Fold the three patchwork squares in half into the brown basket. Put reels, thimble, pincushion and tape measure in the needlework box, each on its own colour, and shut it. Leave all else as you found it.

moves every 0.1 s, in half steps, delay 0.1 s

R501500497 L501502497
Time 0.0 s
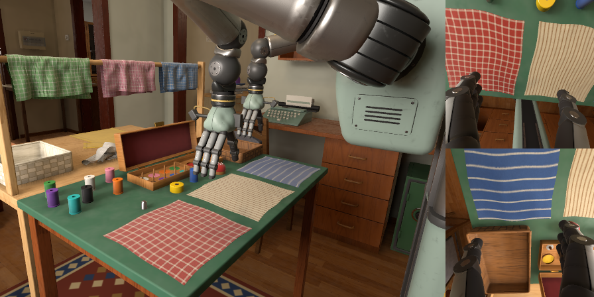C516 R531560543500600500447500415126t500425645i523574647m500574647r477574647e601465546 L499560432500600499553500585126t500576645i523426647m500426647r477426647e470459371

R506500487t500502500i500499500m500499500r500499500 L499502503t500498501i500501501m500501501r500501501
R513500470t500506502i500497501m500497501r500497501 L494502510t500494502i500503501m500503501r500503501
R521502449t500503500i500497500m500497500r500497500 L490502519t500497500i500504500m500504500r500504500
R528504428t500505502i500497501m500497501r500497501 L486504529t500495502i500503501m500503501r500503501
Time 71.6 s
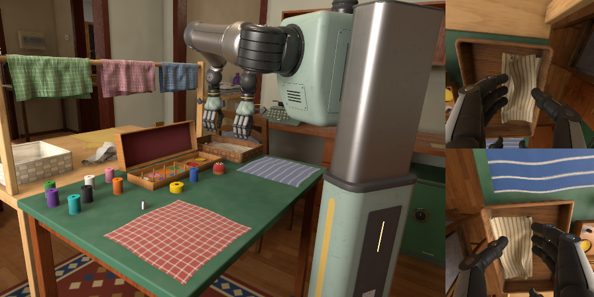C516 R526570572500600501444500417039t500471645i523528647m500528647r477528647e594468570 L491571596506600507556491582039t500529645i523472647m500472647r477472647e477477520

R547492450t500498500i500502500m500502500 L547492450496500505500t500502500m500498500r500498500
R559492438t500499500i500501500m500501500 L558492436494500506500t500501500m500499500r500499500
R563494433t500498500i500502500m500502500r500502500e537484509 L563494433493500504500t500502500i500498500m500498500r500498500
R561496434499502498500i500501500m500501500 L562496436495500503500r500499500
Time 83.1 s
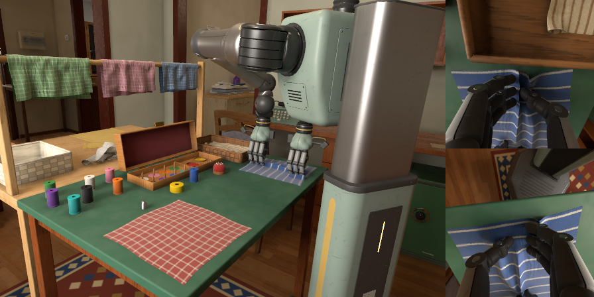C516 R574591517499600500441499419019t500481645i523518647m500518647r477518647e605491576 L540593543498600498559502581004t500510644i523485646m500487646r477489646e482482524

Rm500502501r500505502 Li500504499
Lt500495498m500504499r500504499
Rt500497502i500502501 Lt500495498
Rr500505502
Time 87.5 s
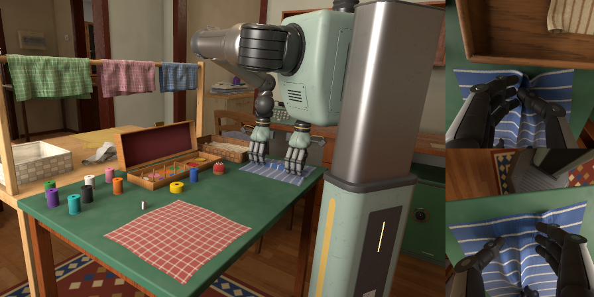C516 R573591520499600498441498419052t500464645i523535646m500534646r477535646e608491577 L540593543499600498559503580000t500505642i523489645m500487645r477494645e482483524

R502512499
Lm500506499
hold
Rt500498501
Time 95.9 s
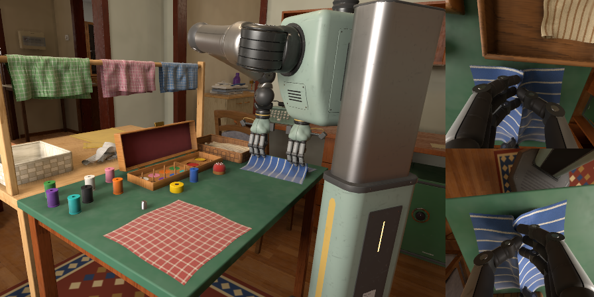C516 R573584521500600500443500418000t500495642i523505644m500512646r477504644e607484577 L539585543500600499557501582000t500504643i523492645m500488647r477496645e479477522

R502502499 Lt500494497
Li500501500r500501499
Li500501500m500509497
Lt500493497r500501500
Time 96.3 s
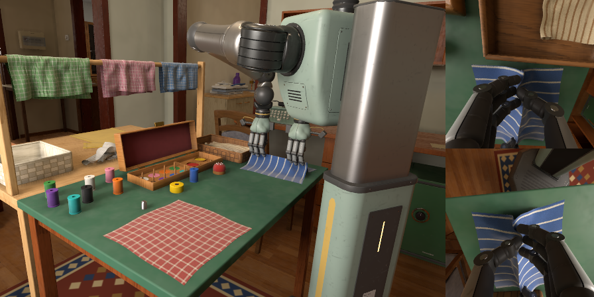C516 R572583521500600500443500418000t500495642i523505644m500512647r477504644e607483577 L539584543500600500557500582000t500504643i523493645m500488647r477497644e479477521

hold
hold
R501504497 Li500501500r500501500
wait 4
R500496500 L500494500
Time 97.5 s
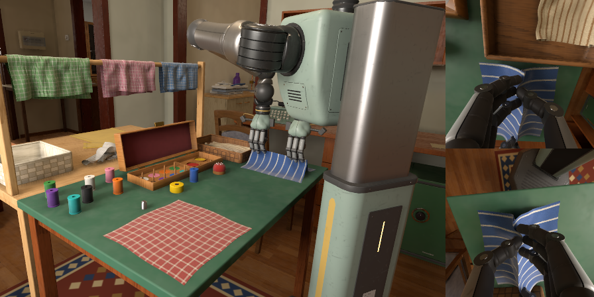C516 R572579522500600500443500418000t500495642i523505644m500512647r477504644e607479577 L539580545500600500557500582000t500504643i523494645m500488648r477498645e479475521

R503468517 L506466518r500501500
R505468520 L505464520
R506468522 L506464522
R507466524 L510464525
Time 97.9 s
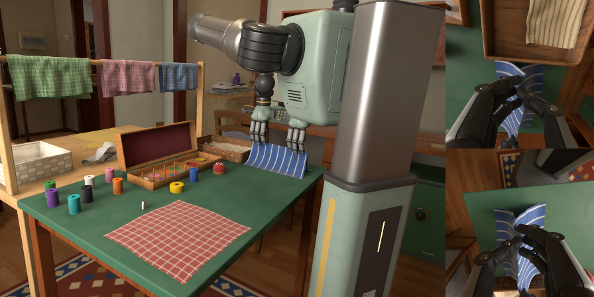C516 R573572527500600500443500418000t500495642i523504644m500512647r477504644e613470576 L540572550500600500557500582000t500504644i523494645m500488648r477499645e480470521

R509464527 L511462526i500501500
R514464531 L513462530
R516462535 L517462534
R517462537 L518462536t500492497
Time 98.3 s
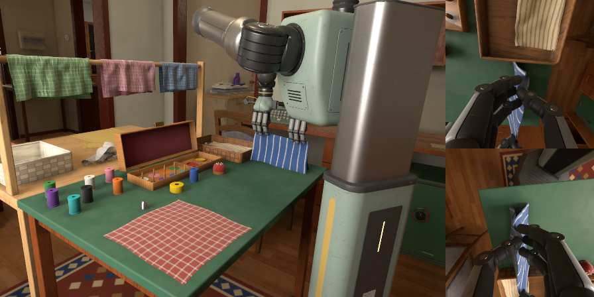C516 R575564533500600500443500418000t500495642i523504644m500512647r477504644e624464576 L543564556500600500557500582000t500504644i523495645m500488648r477499645e483465521

R517464537 L517462537e533460502
R513464539 L515464538t500492496e539454500
R510464541 L511464540m500511496r500501499e537462500
R504468544503498498500e534466483 L504468544503500498500t500492496e525476499
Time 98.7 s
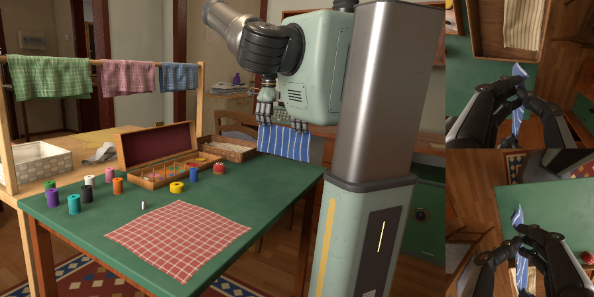C516 R579554543500600500443500418000t500495642i523504644m500512647r477504644e640458574 L546554566500600500557500582000t500504644i523495645m500488648r477499645e492456522

R497468550505498497500e516448475 L497466550505500497500
R487470554506500494500e500454479 L487470554507500496500
R479476556508500493500e487470489 L479476556509500495500
R472488555509500495500e469466486 L472486555509500495500
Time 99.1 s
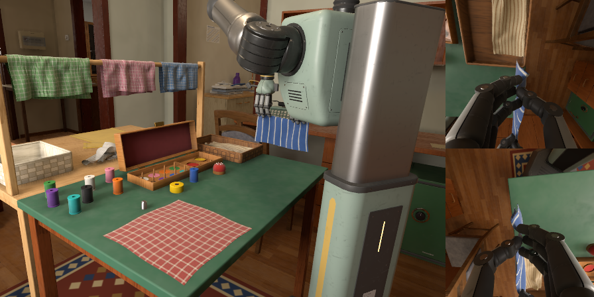C516 R578548554503600503443504418000t500495642i523504644m500512647r477504644e641450570 L545548577502600503557496582000t500504644i523495645m500488648r477500644e495454522

R468498556510500494500e455466487 L468496556510500494500
R460502558510500494500e445482493 L461502557509500492500
R451504559510500494500e439496498 L451504559509500492500e484524505
R444506560510500494500e430500499 L445504562510500494500
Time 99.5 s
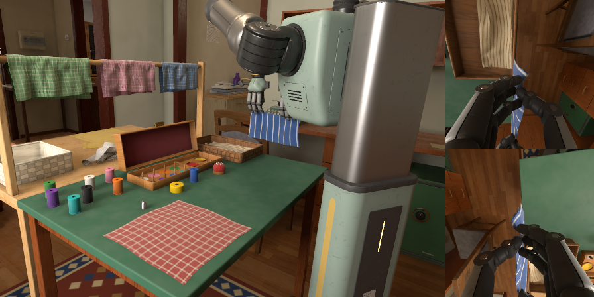C516 R570547567507599510444512418000t500495642i523504644m500512647r477504644e633445568 L538547590507599509557488582000t500504644i523495645m500488648r477500644e493455522

R442508559512500493500 L443508561512500493500
R441508557512500493500 L440506560512500493500
R441510557512500493500 L440508556512500493500
R443512554512500493500 L442510552514500492500
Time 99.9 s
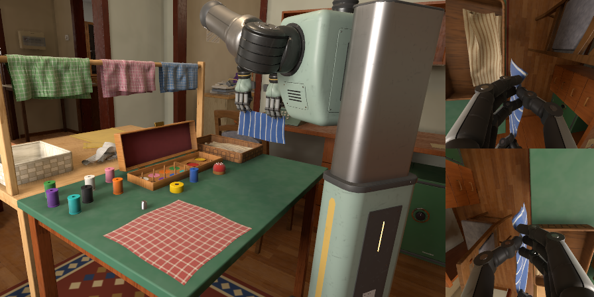C516 R558549580513598517444521420000t500495642i523504644m500512647r477504644e617446568 L525549604512598517556479580000t500504644i523495645m500488648r477500644e489460522

R444512551514500492500 L444512551513500490500
R443518549516500491500e410518476 L443516549515498489500
R442524547517498490500 L442522547517498490500
R447528544516498491500 L444528544516498491500
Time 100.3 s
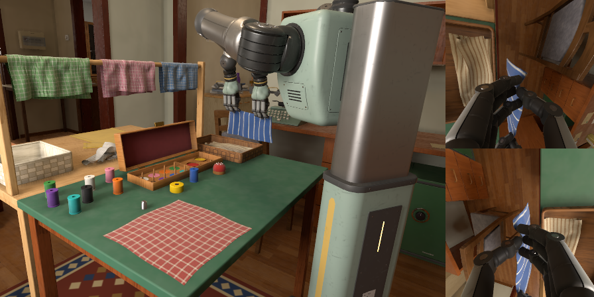C516 R545552593519594527446533422000t500495642i523504644m500512647r477504644e599450564 L512552615519595527554467578000t500503644i523495645m500488648r477500644e485466522

R453532539514498492500 L452532537514498492500
R470536524511498496500 L470534524510500494500
R485536511506500499500 L485534511505500497500
R496540500i500499500 L496538500
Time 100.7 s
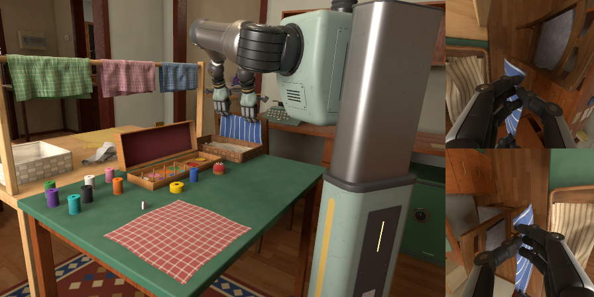C516 R536559600524591535449542425000t500495642i523505644m500512647r477504644e583458560 L503559623524591534551458575000t500503644i523495645m500488648r477500644e481474522

R498546492 L499544494
R497546490 L496548489
R493544488 L493544488
R492536486 L492536486
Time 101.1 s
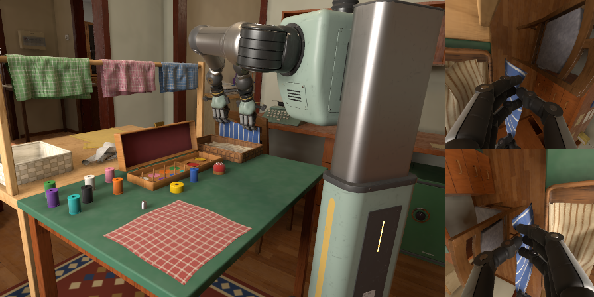C516 R535568599524591535449542425000t500495642i523504644m500512647r477504644e580465560 L502568622524591535551458575000t500503644i523495645m500488648r477500644e480479523

R493526483 L493526483
R493518481 L493518481
R491512480 L492512479
R490510478 L489510476
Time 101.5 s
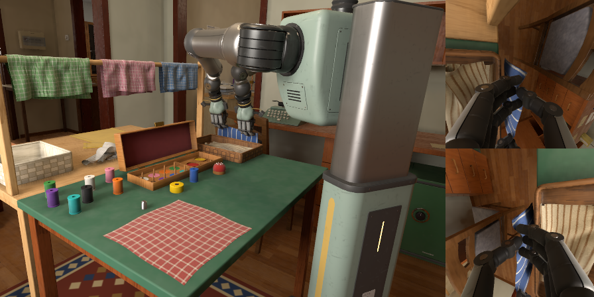C516 R533573596524591535449542425000t500495642i523504644m500512647r477504644e577469559 L500573619524591535551458575000t500503644i523495645m500488648r477500644e477482521

R488512475 L488510475
R487510473 L484508472
R485508470 L483506471
R484506468 L484504468
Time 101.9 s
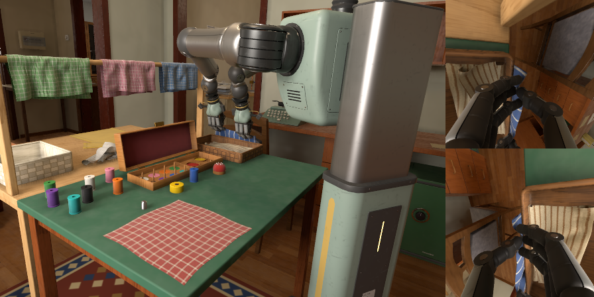C516 R529575591524591535449542425000t500495642i523504644m500512647r477504644e574471557 L496575613524591535551458575000t500503644i523495645m500488648r477500644e471482517

R484504468 L484504468
R486502471 L486502471
R490502478 L490502478
R496502489 L496502489
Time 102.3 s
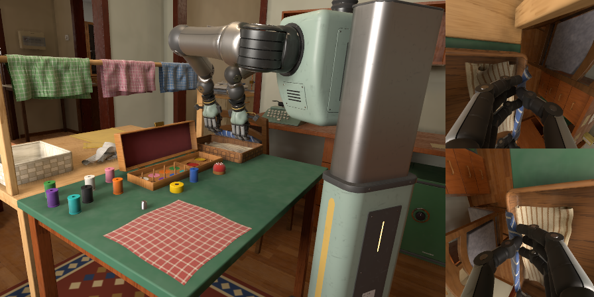C516 R526576584524591535449542425000t500495642i523504644m500512647r477504644e571472555 L493576607524591535551458575000t500503644i523495645m500488648r477500644e465481512

hold
hold
L503500498
R503500498
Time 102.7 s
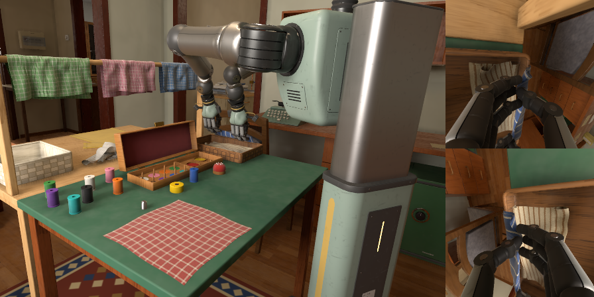C516 R525576584524591535449542425000t500495642i523504644m500512647r477504644e570472554 L492576606524591535551458575000t500503644i523495645m500488648r477500644e464481511

hold
hold
hold
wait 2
R500502496 L499502494
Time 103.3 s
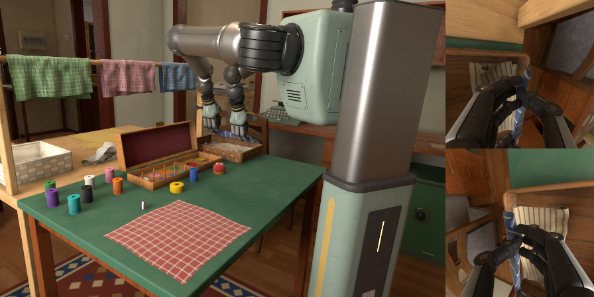C516 R525576584524591535449542425000t500495642i523504644m500512647r477504644e570472554 L492576606524591535551458575000t500503644i523495645m500488648r477500644e464481511

R497504490 L497504490
R494506482 L494506485
R492508479 L493508481
R491510480498500501500 L490510478498500501500
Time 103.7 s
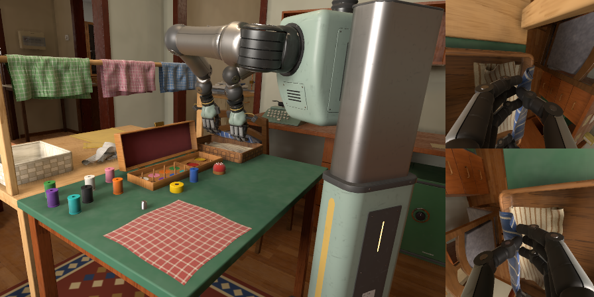C516 R524577581524591535449542425000t500495642i523504644m500512647r477504644e569473553 L491577604524591535551458575000t500503644i523495645m500488648r477500644e462481510

R491510480497500502500 L491510480
R492510482 L492510482497500502500
R492510482498500504500 L491510480498500504500
R492510482498500504500 L491508480498500504500
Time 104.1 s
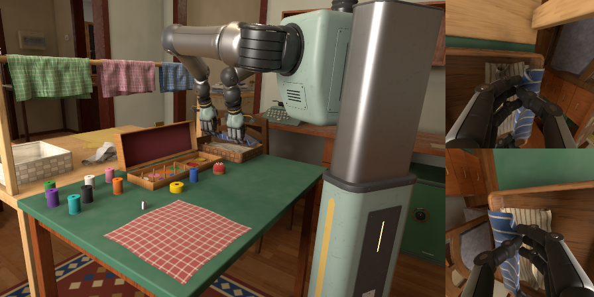C516 R521579577523592533448540424000t500495642i523504644m500512647r477504644e567475552 L488579599523592533552460576000t500503644i523495645m500488648r477500644e459481507

R493510481497500502500 L492508482497500502500
R491510480495500503500 L492510482495500503500
R492510482493500504500 L492512482493500504500
R492512482492500507500 L492512482492500507500
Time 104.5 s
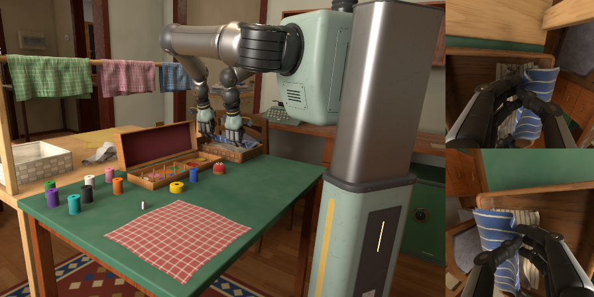C516 R519581573521593530447537423000t500495642i523504644m500512647r477504644e566476551 L486581596521593530552463577000t500503644i523495645m500488648r477500644e459481506

R492512482492500507500 L492510482492500507500
R492512482491500508500 L492512482491500508500
R493512483489500509500 L493512483488500507500
R494512482488500507500 L494512485488500507500
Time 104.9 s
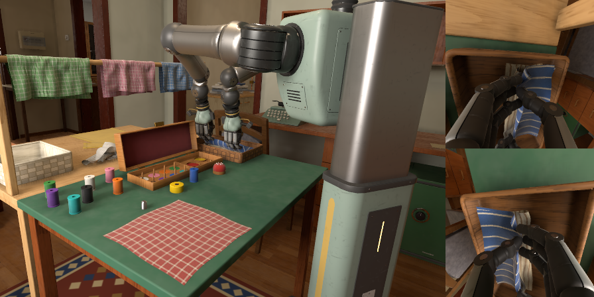C516 R516583569516596524446529421000t500495642i523504644m500512647r477504644e568477553 L483583592516596524554471579000t500503644i523495645m500488648r477500644e460480507

R494512482488500507500 L493514483489500509500
R493512483487500510500 L493514483487500510500
R494514485487500510500 L493512483487500510500
R495514484487500510500 L495512484485500511500
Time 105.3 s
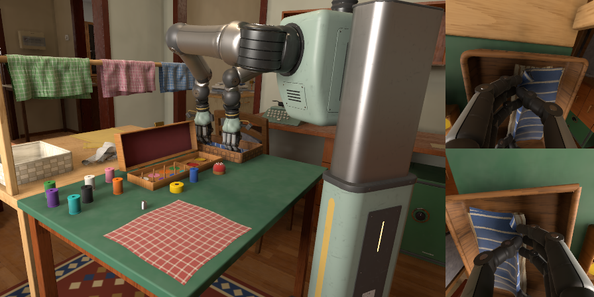C516 R514586566510599514444517419000t500495642i523504644m500512647r477504644e571480557 L481586588510599514556483581000t500503644i523495645m500488648r477500644e464480511

R494512485485500511500 L494512485485500511500
R496510489487500510500 L497510488489500509500e523510519
R499508491490500506500 L497508490492500507500e518514515
L499504494495500503500e510510510
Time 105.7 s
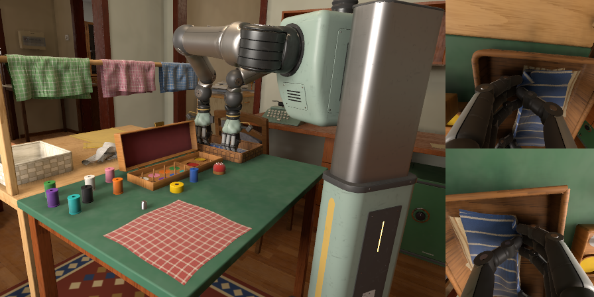C516 R513588563504600506444507418000t500495642i523504644m500512647r477504644e575482560 L480588586504600506556493582000t500503644i523495645m500488648r477500644e468481515

hold
hold
hold
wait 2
R503500501
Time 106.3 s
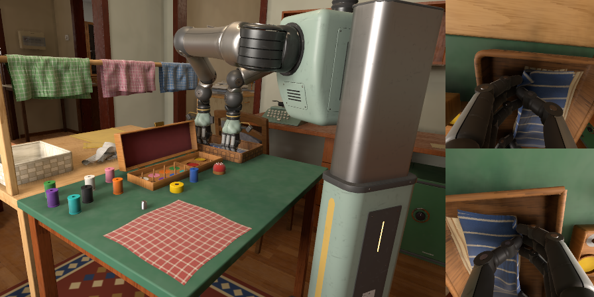C516 R512589563503600504444505418000t500495642i523504644m500512647r477504644e575482561 L479588585503600504556495582000t500503644i523495645m500488648r477500644e469482515

L503502498
R504500500
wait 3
Rt500505498i500501500 Lt500494497m500510497r500499501
R502500499499500503500t500500501i500503501m500495498r500503501 L502498499498500501500t500498499i500499501m500508498r500497502
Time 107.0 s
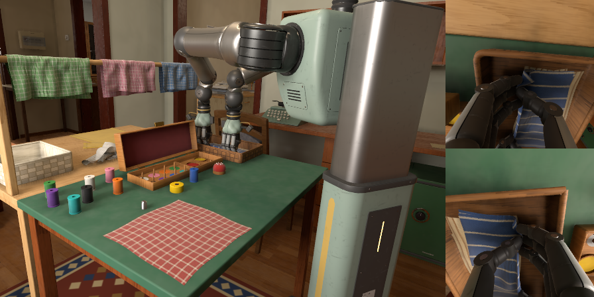C516 R513588563503600504444505418000t500495642i523504644m500512647r477504644e576482561 L479589585503600504556495582000t500503644i523495645m500488648r477500644e469482516

R502500499498500504500t500493502i500507502m500499499r500508502 L502498499497500502500t500507500i500495501m500502498r500491502
R504500500497500502500t500492503m500499500 L504498500498500504500t500506501i500498501m500505498r500493502
R504500500497500502500t500488502i500508502m500504500r500508502 L504500500498500504500t500509501i500495501m500501498r500492501
R503498501497500502500t500494501i500503501m500501500r500503501 L503500498497500502500t500505501i500498501m500501499r500497501
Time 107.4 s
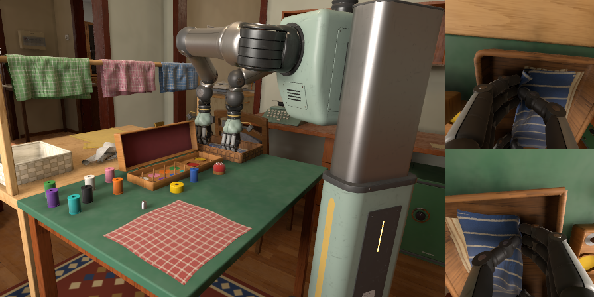C516 R513588563502600502444503417004t500490644i523510646m500511646r477510646e577482562 L480588586502600502556497582000t500508644i523492646m500490647r477493646e471482517

R502498499497500502500t500494500i500505500m500504500r500505500 L503500498497500502500t500506500i500495500m500496500r500495500
R502500499t500496500i500505500m500504500r500505500 Lt500507500i500493500m500493500r500493500
R503502498499500503500r500504500 L501500497498500501500
L501500497
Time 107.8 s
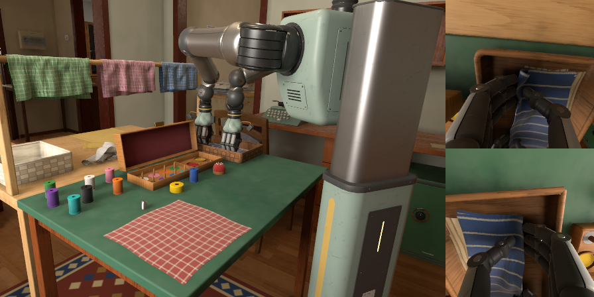C516 R513588563501600500444501417015t500483645i523515646m500515646r477516646e578482563 L480588586501600500556499583012t500516645i523486646m500486646r477486646e472482518

R502500499
Lr500499500
hold
hold
hold
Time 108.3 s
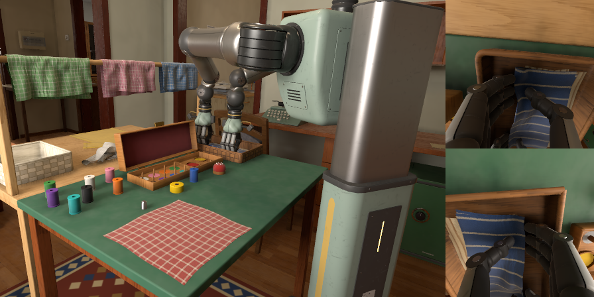C516 R513588563500600500444500417017t500482645i523517646m500517646r477517647e579482563 L480588586501600500556500583017t500518645i523483646m500484646r477483647e473482518

hold
R502498496 L501496497
R501492495t500499500 L500492496t500501500i500499500m500499500r500499500
R500486496 L500486493
